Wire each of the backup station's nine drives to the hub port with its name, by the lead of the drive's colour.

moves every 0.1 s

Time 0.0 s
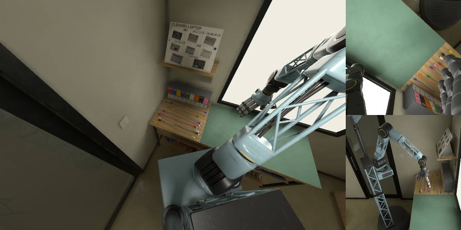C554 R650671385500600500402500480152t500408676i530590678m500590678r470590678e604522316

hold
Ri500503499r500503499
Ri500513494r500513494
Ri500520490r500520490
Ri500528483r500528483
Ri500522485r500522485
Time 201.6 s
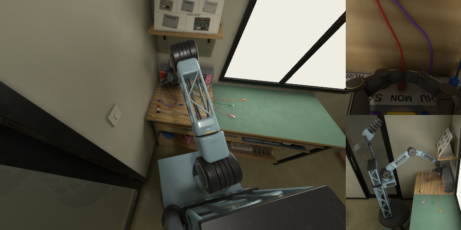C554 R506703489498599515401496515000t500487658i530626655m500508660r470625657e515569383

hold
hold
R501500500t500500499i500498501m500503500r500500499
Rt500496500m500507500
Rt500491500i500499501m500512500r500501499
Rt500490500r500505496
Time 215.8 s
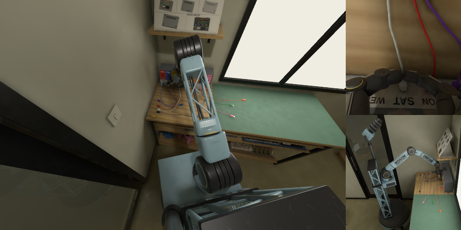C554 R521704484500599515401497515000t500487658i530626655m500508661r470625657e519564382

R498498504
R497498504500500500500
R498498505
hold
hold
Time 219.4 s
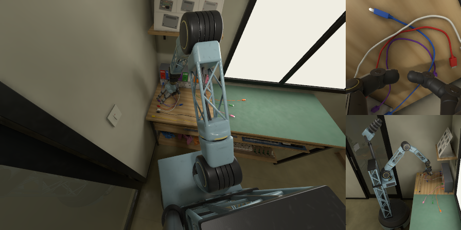C554 R499697444490599510420498439014t500480658i530625657m500517660r470625657e526540365

R470502445498463500500
R471502445499464500500
R470503445499464500500
R471505447499465500500
R477514457499471500500
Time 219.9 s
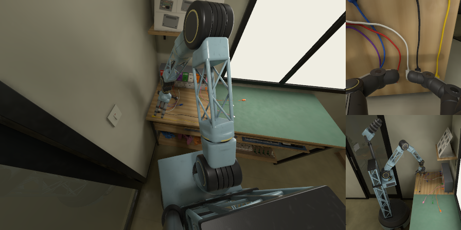C554 R484698416487599502472498404014t500480658i530625657m500517660r470625657e529534360

R484524469499479500500
R491526484499489500500
R497521494
R500511500499500500500
hold
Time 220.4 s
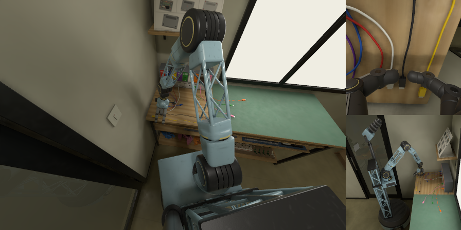C554 R481708410487599499486497401014t500480658i530625657m500517660r470625657e527540365

hold
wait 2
R500500500
R499502500
R497503500500501500500
R496504500
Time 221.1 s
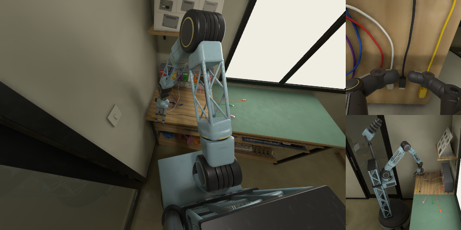C554 R480709410487599499485497401014t500480658i530625657m500517660r470625657e527540365

R496504499e493502500
R496504499500501501500e493502500
R495504499e494502501
R498504500e497502502
R500504500e499503502
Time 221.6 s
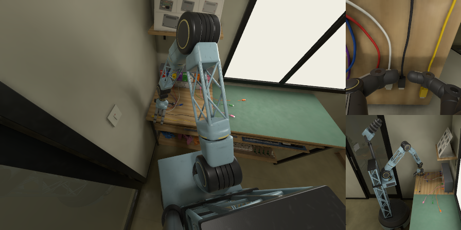C554 R478711410486599499484496401014t500480658i530625657m500517660r470625657e524542366

R500504500e500503502
R500503500e499502502
R500503501e499502502
R500503500e499502502
R500504500e499503502
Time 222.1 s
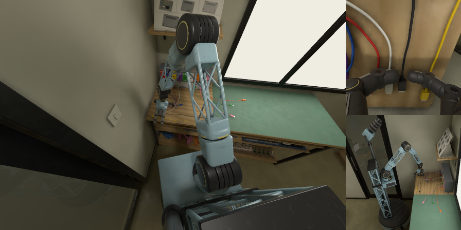C554 R478712410486599499484497401013t500481657i530625657m500517660r470625657e524543367

R500500500
hold
Rt500499501
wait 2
Rt500499501
hold
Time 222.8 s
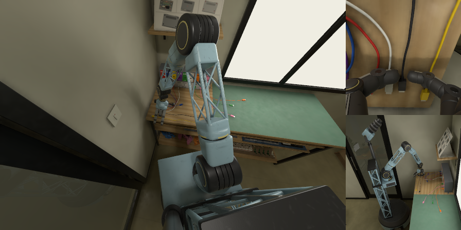C554 R478712410486599499484497401013t500481657i530625657m500517660r470625657e523543367

R497500499
R494500498t500499502
hold
hold
hold
hold
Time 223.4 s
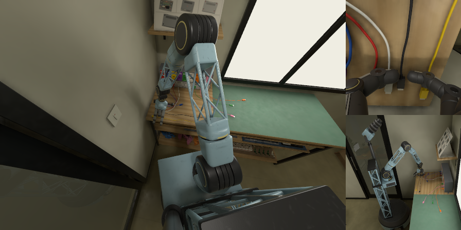C554 R477712410486599499484497401014t500480659i530625657m500517660r470625657e522543367

Rt500501500
R500501500t500504499m500496500
Rt500505499m500495500
Rm500495500
R500501500t500504500m500495500
Rt500504500m500495500
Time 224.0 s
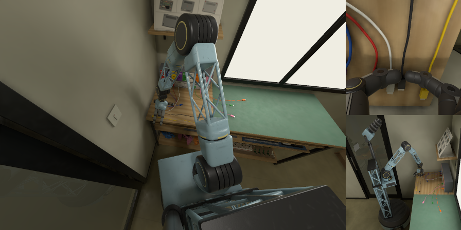C554 R477712410486599499484497401004t500485658i530625657m500512660r470625657e522543367

Rm500495500
Rt500504500m500495500
Rt500504500m500498500
Rt500503498i500499501m500494497r500498502
Rt500503498i500496503r500496503
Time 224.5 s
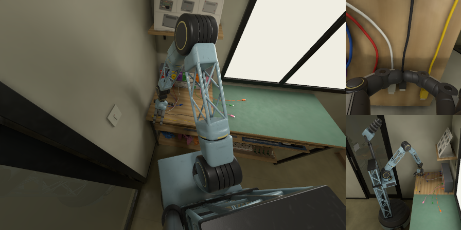C554 R477712410486599499484497401000t500487658i530624657m500509661r470625657e522543367

Ri500495504r500496504
Rt500504498i500495504m500493496r500497503
R500499499i500496503m500492496r500496503
R500497499t500505497i500497503m500492495r500498502
R500491500i500497503m500491495
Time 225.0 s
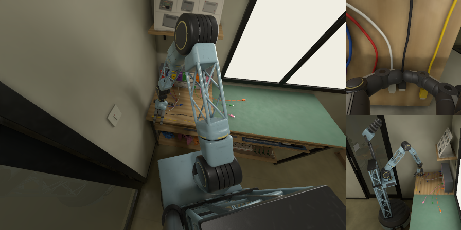C554 R477712410486599499484497401000t500487658i530618662m500508661r470617664e523542366

R500485500i500497502
R500481500t500506496m500490494
R500482500
R500487501t500507496i500499501m500488493r500499500
hold
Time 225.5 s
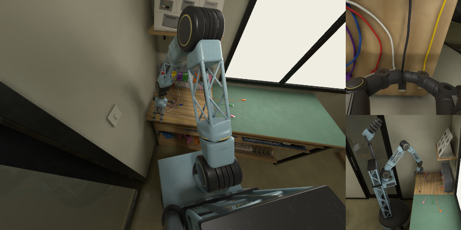C554 R477704410486599499484497401000t500487658i530615664m500508661r470618663e525537362

Rt500508495i500498502m500487492
hold
Rt500509495i500503497m500486491r500508494
Ri500513489
hold
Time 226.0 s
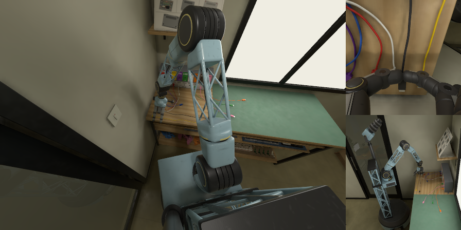C554 R477704410486599499484497401000t500488658i530617663m500508661r470617664e525537362

Rr500508493
Rr500508493
hold
hold
hold
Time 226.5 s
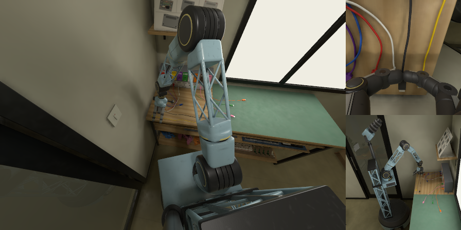C554 R477704410486599499484497401000t500488658i530626655m500508661r470626656e525537362

hold
hold
R503489500500503499500
R507476501500507499500
R513458503501512500500
R519448505500517500500
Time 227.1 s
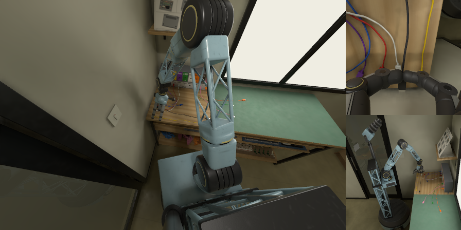C554 R481692411487599501472497404000t500488658i530626655m500508661r470626656e527531356

R526445511500523500500e512468461
R531449519500528500500e509474466
R537458527500531500500e507482474
R542464533499534500500e506489482
R543467535499535500500e503493488
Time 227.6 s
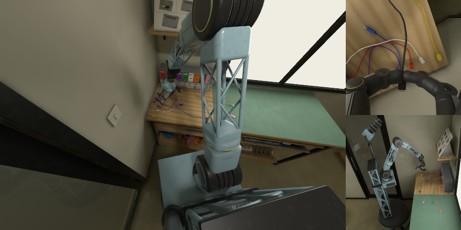C554 R498669423489599507427497431000t500488658i530626655m500508661r470626656e532519340

R543468536500536500500
R545475537500535500500
R546486539500534500500
R545504541500531499500
R542521539501527499500
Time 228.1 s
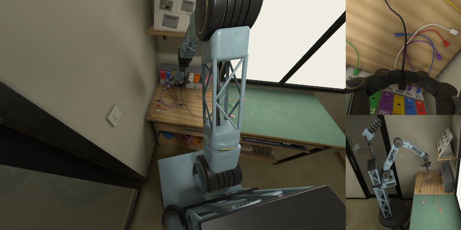C554 R521663442495599512401496484000t500488658i530626655m500508661r470626656e533520343

R538535537501523499500
R536541536501520500500
R533546534501516499500e496533540
R530549531503513498500e496535539
R526553527505507497500e497535536
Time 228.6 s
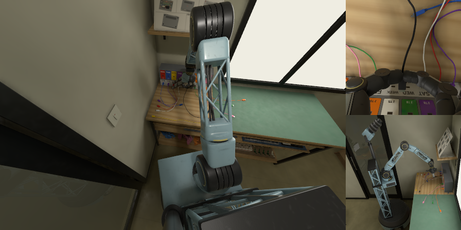C554 R539685459500599514401498515000t500488658i530626655m500508661r470626656e532536362

R522554525506502497500e499535533
R518548527505499497500e501535531
R514539530504499497500
R508524527503499498500
R504513519
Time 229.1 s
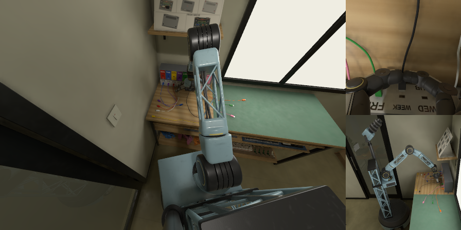C554 R546704473504598520401501516000t500488658i530626655m500508661r470626656e533553377

R501504510
R500502504501499500500
R500500500
hold
hold
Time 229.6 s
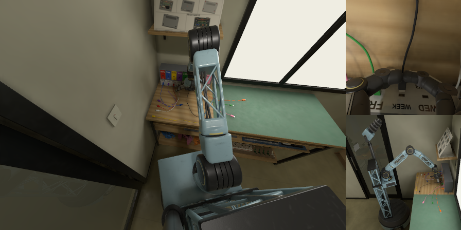C554 R547704474504598521401501515000t500488658i530626655m500508661r470626656e533555379

hold
R500498505
R501497509
R502499510
R502502507
R501503505
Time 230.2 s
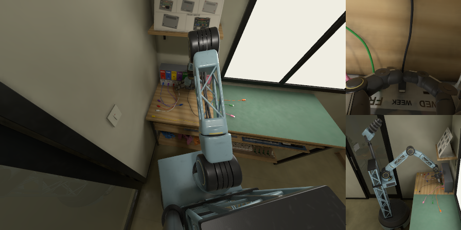C554 R547704478504598520401501515000t500488658i530626655m500508661r470626656e534557380

R501503504
R501501504
R501500503
R500500503r500500499
R500499503r500503497
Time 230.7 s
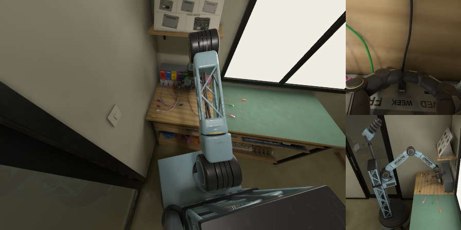C554 R548705479504598521401501515000t500488658i530626655m500508661r470627655e534558381

R500498503r500504496
R500496504r500505495
R499495505r500502498
R499495505r500497503
hold
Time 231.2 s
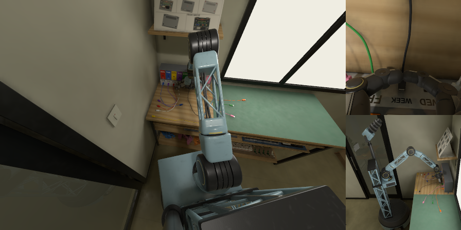C554 R547704480504598520401501515000t500488658i530626655m500508661r470630652e534558381

hold
R500497504
hold
hold
R501498506
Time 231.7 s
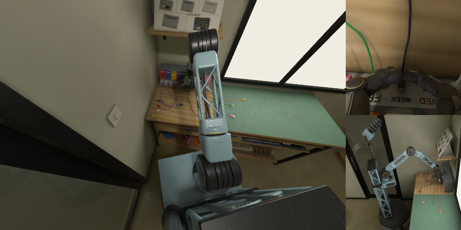C554 R547704480504598520401501515000t500488658i530626655m500508661r470627654e534558381

R501498508
R501497510
R501498510
R502497511
R502498512r500499501
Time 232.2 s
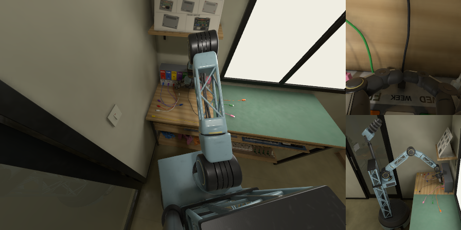C554 R547704482504598520401501515000t500488658i530626655m500508661r470627654e534559382

R502498512
R502499511
R501499506
R500500502
R500500501
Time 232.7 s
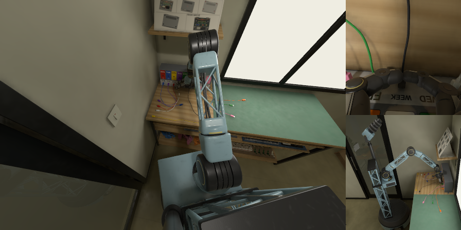C554 R547703482504598520401501515000t500488658i530626655m500508661r470627655e534559381

hold
hold
R501500501t500500499i500498502m500502499r500498502
R500500500t500496499m500507499
Rt500492499m500511499
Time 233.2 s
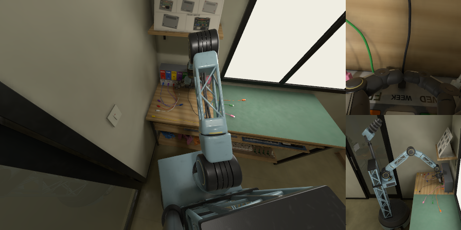C554 R547704481504598521401501515002t500486657i530625657m500512660r470625657e534558381

Rt500491500m500511500
Rt500495500m500505500
Rm500500501
R500498499
R499490494
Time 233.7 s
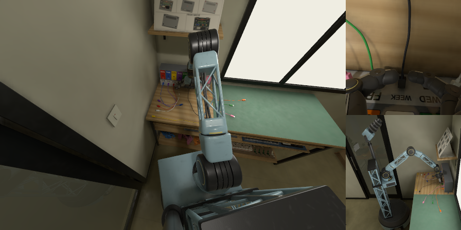C554 R547703481504598521401501515015t500480657i530624657m500518660r470625657e534558381

R496482486500499500500t500501501
R487479471500494500500
R476484458499487500500
R465492452498480501500
R459498453498475501500e503476479
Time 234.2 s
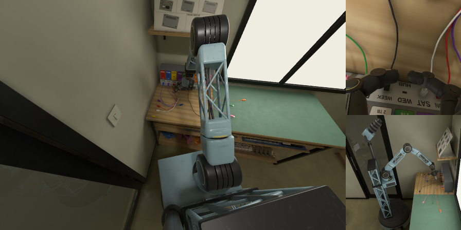C554 R536696464499598520400500494014t500481658i530624657m500517660r470625657e535545371

R456502453498473500500e502481483
R454502453498472500500e503483484
R455502453497473500500
R456502454497473500500
R454502453497472500500
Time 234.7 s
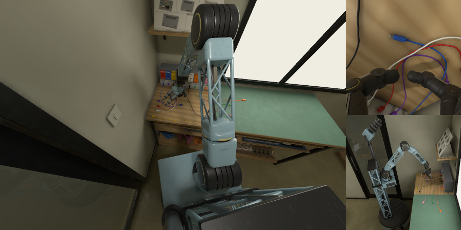C554 R513696440491598515415500448014t500481658i530624657m500517660r470625657e535536363

R455502453498472500500
R456502453498473500500
R455502454498473500500
R455502454497473500500
R455502454497473499500e487497494
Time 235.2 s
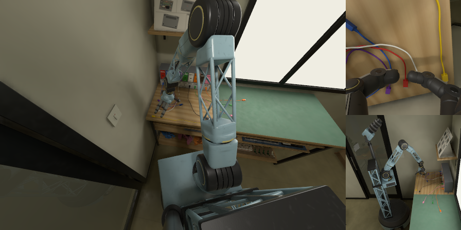C554 R490697416487599506449498414014t500481658i530624657m500517660r470625657e532532358

R455502454498473499500e483497493
R456503455498473499500e482499495
R466513464499478500500
R476524474499485500500
R487526486499493500500
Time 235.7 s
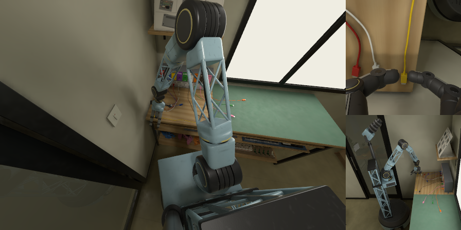C554 R472704398487599500484497401013t500481658i530624657m500517660r470625657e523534357

R495521496
R500511500
hold
R501500500500500500500
R501500500
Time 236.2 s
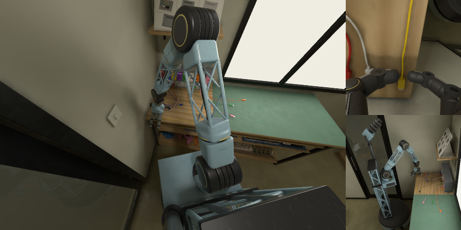C554 R472708397487599499485497401013t500481658i530624657m500517660r470625657e521537361

hold
hold
R499500500
R498502501
R496503501
R496504501
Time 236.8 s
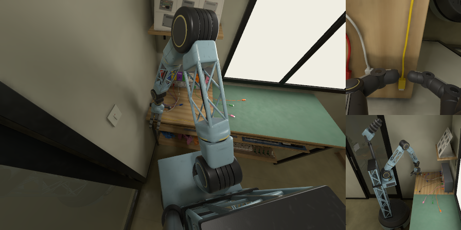C554 R471709398487599499485497401013t500481658i530624657m500517660r470625657e520538361

R496504500500501501500
R497504500
R497503501
R496503501
R496503501500501500500
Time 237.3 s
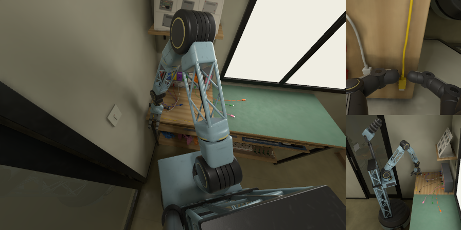C554 R469711398486599499484497401013t500481658i530624657m500517660r470625657e519540363

R497503500
R498502500
R497502500
R497502500
R497503500
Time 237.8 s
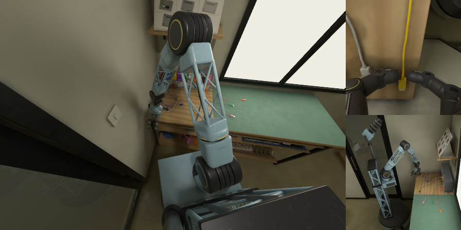C554 R467712398486599499483497402013t500481658i530624657m500517660r470625657e517541363

R498503500
R500500500
Rt500499500
hold
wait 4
R499501500
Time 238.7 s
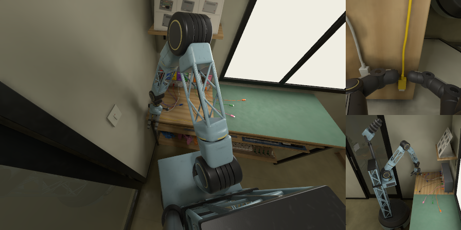C554 R467712398486599499483497402014t500480658i530624657m500517660r470625657e517541363

hold
R499501500
R499501500
Rt500500501
hold
Rt500501501m500498500
Rt500504501m500495500
hold
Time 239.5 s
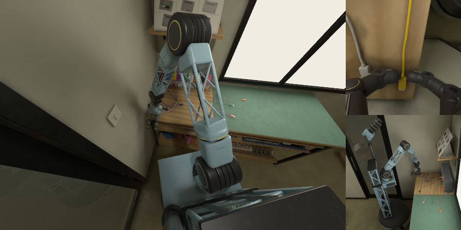C554 R467712398486599499483497402010t500482657i530624657m500515660r470625657e516541363

Rt500504500m500495500
Rt500504500m500495500
Rm500495500
Rt500503500m500496500
Rt500499500m500499500
Rt500502498i500498502m500495497r500499501
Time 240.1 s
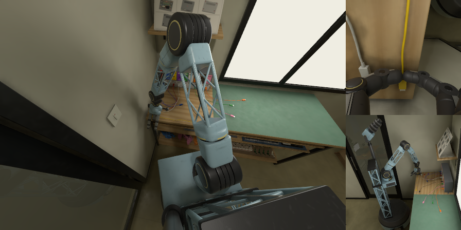C554 R467712398486599499483497402000t500487658i530624657m500509660r470625657e516541363

Rt500502499i500496503r500498502
Ri500495504r500497502
R500498500i500496503r500497502
R500494500i500497502
R500488500i500497503m500495498r500496504
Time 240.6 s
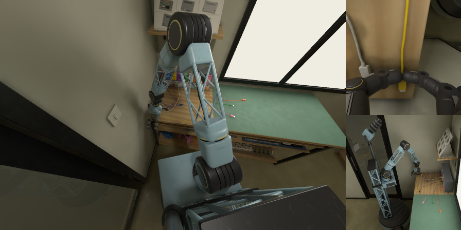C554 R467712398486599499483497402000t500487657i530619661m500508659r470621660e517541363

R501483500t500503498i500496503m500494497r500495504
R500482500i500495504r500493506
R500483500t500504498m500493496r500496503
R500490500t500505498i500495503r500496503
Ri500495503m500492496r500498501
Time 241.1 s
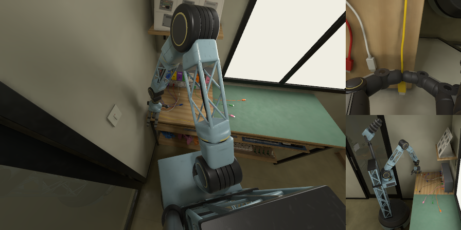C554 R467704398486599499483497402000t500487657i530613666m500507659r470614666e520536359

Rt500506497i500495503m500491495r500497502
R500500500i500496502m500490494r500496502
Rt500506497i500508495r500507494
Ri500516488r500515488
Rr500514489
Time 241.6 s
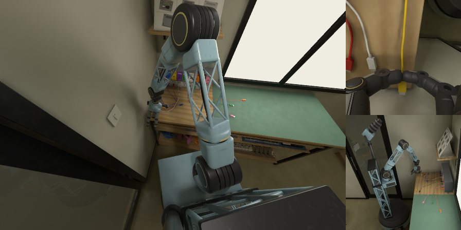C554 R467704398486599499483497402000t500487658i530619662m500507660r470621660e520536359

Ri500510491m500489494r500509493
hold
hold
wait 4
Ri500487511r500490509
Ri500480515r500480515
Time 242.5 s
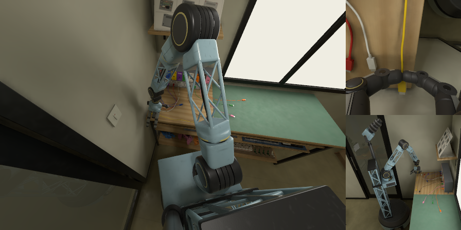C554 R467704398486599499483497402000t500487658i530624657m500507660r470625657e520536359

Ri500480514r500480515
Ri500479513r500484511
Ri500484509r500485508
Rr500489505
hold
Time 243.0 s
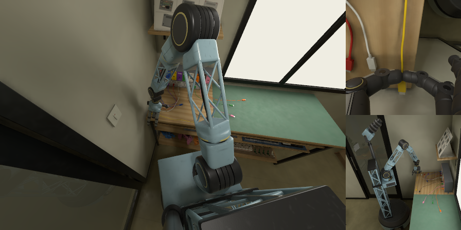C554 R467704398486599499483497402000t500487658i530595676m500507660r470597676e520536359

Rr500496501
hold
hold
R503489501
R508476503
R517460509500503500500
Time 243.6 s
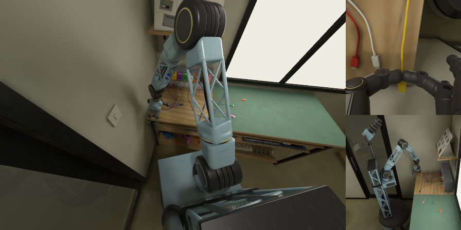C554 R469698399486599499483497402000t500487658i530594677m500507660r470593677e522533357

R525456516500508500500
R534472530501518500500
R541495543502527499500e504498499
R543511551502532498500e494508509
R542512551503532498500e491511512
